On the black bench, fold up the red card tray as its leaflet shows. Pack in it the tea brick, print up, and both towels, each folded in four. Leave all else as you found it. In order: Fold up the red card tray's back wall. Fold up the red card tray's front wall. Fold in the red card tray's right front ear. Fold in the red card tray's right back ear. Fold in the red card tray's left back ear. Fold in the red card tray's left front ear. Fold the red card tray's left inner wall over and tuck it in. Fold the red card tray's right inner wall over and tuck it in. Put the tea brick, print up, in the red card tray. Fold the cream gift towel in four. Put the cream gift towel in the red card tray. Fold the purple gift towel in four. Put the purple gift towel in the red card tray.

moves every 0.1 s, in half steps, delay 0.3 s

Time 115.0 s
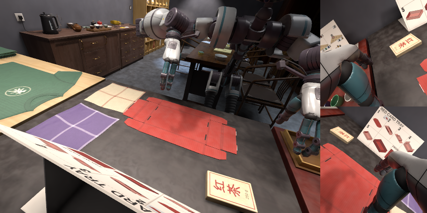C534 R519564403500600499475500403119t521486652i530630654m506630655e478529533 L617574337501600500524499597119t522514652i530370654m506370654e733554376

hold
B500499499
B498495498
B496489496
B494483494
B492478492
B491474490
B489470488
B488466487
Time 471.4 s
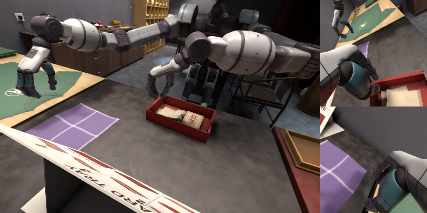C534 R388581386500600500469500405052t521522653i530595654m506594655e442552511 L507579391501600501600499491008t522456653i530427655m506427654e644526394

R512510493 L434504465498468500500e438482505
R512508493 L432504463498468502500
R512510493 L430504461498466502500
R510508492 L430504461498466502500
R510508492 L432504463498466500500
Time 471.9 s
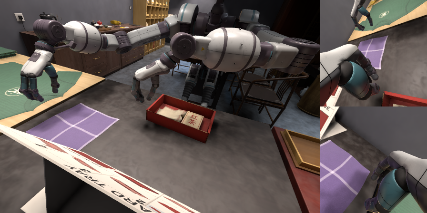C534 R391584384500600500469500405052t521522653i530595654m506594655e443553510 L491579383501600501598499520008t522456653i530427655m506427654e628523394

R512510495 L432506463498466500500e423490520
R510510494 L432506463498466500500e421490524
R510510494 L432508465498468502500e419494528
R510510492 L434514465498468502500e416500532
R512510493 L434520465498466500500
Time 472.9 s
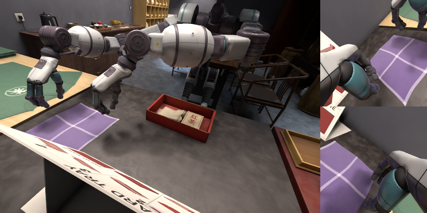C534 R397588381500600500469500405052t521522653i530595654m506594655e444556509 L455584364500600502569499572008t522456653i530427655m506427654e586522409

R506502496 L467518484498484500500
L484510491
L494506496498496500500
hold
L500502500
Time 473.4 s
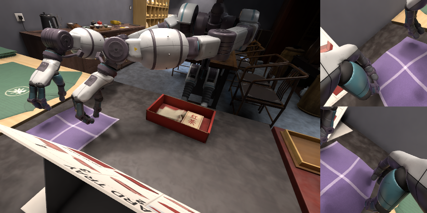C534 R398590380500600500469500405052t521522653i530595654m506594655e445557509 L445589359500600501556499583008t522456653i530427655m506427654e567525423

R500502500
hold
Rt500502500i500499500m500498500 L500502500t500503500i500498500m500498500
R500506500t500503500m500499500 L500508500t500506500i500494500m500494500
R500514500t500509499i500495500m500497500 L500514500t500509500i500491500m500491500
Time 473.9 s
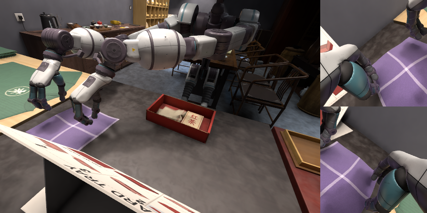C534 R399590380500600500469500405052t521522653i530595654m506594655e445557509 L445590359500600501555499583008t522456653i530427655m506427654e567525423

R500522500t500501500i500498500m500499500 L500522498t500511500i500490500m500489500
R500526500 L498526498t500511500i500489500m500489500
R500530500 L498530498t500511500i500490500m500490500
R502530500 L498530500
R500528500 L500530496
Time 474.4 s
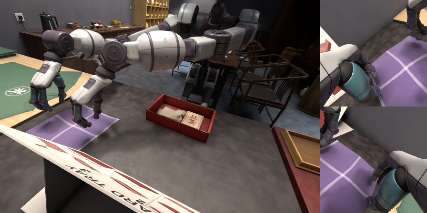C534 R399593380500600500469500405044t521527653i530591654m506591655e445558509 L445593358500600500556499583030t521467653i530417655m506417654e566528424

R500528500 L500530498
R500528500 L500528498
R502526502 L500526498
R500518502 L498520498
R500512500 L498514500
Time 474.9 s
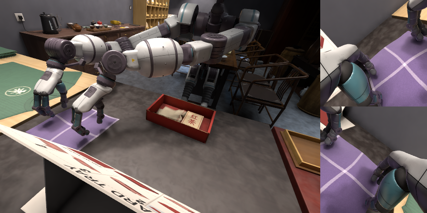C534 R399600380500600500470500405047t521525653i530592654m506592655e446561509 L445600358500600501556499583047t521476653i530409655m506409654e564532427

R500506500
hold
hold
hold
hold
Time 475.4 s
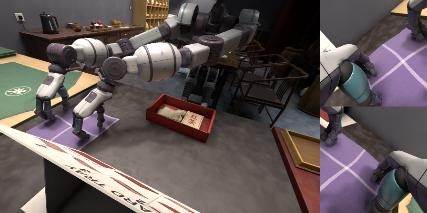C534 R399604380500600500469500405047t521525653i530592654m506592655e447562510 L445604358500600501556499583047t521476653i530409655m506408654e563533428

R498502500 L500502500
R498504500 L500504500
R500506500 L500506500
R500508500 L500508500
R500508500 L500508500
R500508500 L500508500
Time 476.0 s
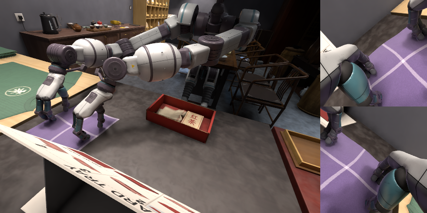C534 R399604380500600500469500405047t521525653i530592654m506592655e447563510 L445605358500600500556499583047t521476653i530409655m506408654e563534428

R500508500 L500506500
R500510500 L500508500
L500510498
Rm500501500 L500510498
R500508500t500499500 L500512500500500500500
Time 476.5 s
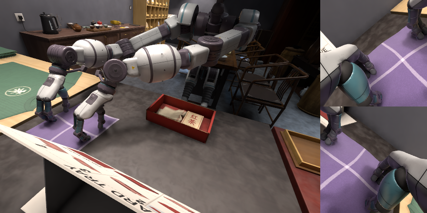C534 R399605380500600500469500405047t521524653i530592654m506591654e447563510 L445606358500600500556500583047t521476653i530409655m506408654e562535429

hold
Lt500500501
L498512498t500500501
Lm500499501
Rt500498500
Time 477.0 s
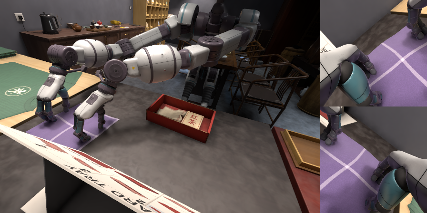C534 R399605380500600500469500405047t521525653i530592654m506592654e447563510 L445606358500600500556500583047t521476653i530408655m506408654e563535429

Rt500501500i500499500m500499500 Lt500498500i500502500m500501500
R500510498t500504500i500495500m500495500 L500510498t500494500i500505500m500505500
hold
Rt500504500i500495500m500496500 L498510498i500505500m500505500
Rt501504500i500495500m500496500 Lt500495500i500505500m500505500
Rt501504500m500496500 Lt500494500i500505500m500505500
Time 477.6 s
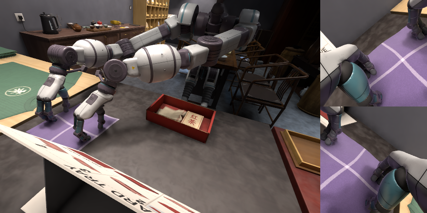C534 R399605380500600500469500405043t521526653i530589654m506589654e447563510 L445606358500600501556499583042t521474654i530412655m506411654e562535429

Rt501504500i500495500m500496500 Li500505500m500505500
Rt500505500i500495500m500496500 L498510498t500493499i500505500m500505500
R498512498t500505500i500495500m500496500 Lt500493499i500505500m500505500
Rt500505500i500495500m500496500 L498508498i500505500m500505500
Rt500505500i500495500m500496500 Lt500496500i500505500m500505500
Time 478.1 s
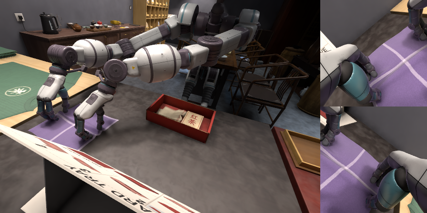C534 R399605380500600500469500405032t521530653i530582655m506583654e447563509 L445606358500600501556499583028t521468654i530420655m506419654e562535429

R500510500t500506500i500495500m500496500 L498510498t500496500i500506500m500505500
Rt501506500i500494500m500496500 Lt500496500i500506500m500505500
Rt501506500i500494500m500496500 Lt500495500i500506500m500505500
Rt501506500i500494500m500496501 Lt500495500i500506500m500505500
Rt500506499i500494499m500496500 Lt501495500i500507499m500505500
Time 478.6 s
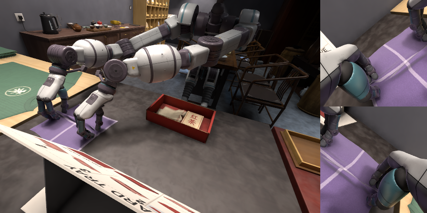C534 R399605380500600500469500405019t521536654i530575655m506576654e447563510 L445606358500600500556500583014t521462653i530427655m506427655e562535429

Rt500506500i500493500m500495500 Lt501495500i500507499m500505500
Rt500506500i500494500m500495500 Lt500495500i500507499m500505500
Ri500494500m500495500 Lt500495500m500505500
R498512500t500506500i500494499m500495500 L500510498t500494500m500505500
Rt500507500m500495500 Lt500493500
